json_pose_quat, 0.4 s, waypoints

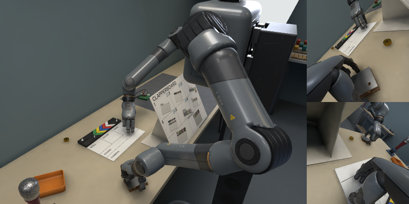R 427 -15 20, 0 0 -100, -50 87 0, 34, tips 17 22 124, 26 72 125, 6 72 124, -13 40 66. L 222 266 13, 0 0 -100, -92 39 0, 44, tips 17 -5 120, 27 -87 121, 6 -44 75, -13 -40 67. Base. Camera -115 779 711, 41 -77 -49, -87 -49 4
{"right": {"position": [0.427, -0.015, 0.020], "rotation": [0.001, 0.257, -0.966, 0.002], "gripper": 0.034, "thumb": [0.017, 0.022, 0.124], "index": [0.026, 0.072, 0.125], "middle": [0.006, 0.072, 0.124], "ring": [-0.013, 0.040, 0.066]}, "left": {"position": [0.222, 0.266, 0.013], "rotation": [0.001, -0.551, 0.835, -0.001], "gripper": 0.044, "thumb": [0.017, -0.005, 0.120], "index": [0.027, -0.087, 0.121], "middle": [0.006, -0.044, 0.075], "ring": [-0.013, -0.040, 0.067]}, "base": [0.000, 0.000, 0.000]}

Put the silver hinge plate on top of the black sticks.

{"right": {"position": [0.426, -0.016, 0.014], "rotation": [0.004, 0.257, -0.966, -0.003], "gripper": 0.033, "thumb": [0.017, 0.022, 0.123], "index": [0.026, 0.071, 0.124], "ring": [-0.013, 0.040, 0.067]}, "left": {"position": [0.223, 0.266, 0.012], "rotation": [0.001, -0.551, 0.834, -0.002], "gripper": 0.035, "thumb": [0.017, -0.011, 0.113], "index": [0.027, -0.082, 0.114]}}
